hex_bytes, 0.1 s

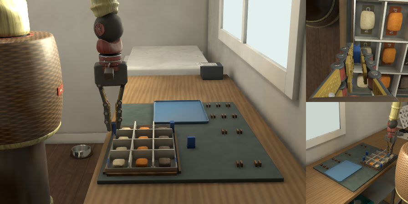R -124 382 1101, 0 100 1, 100 0 8, 12. Camera 487, -1 28 96, 100 2 0

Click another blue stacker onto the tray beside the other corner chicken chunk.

6CA7D480E7FF80183BFFC
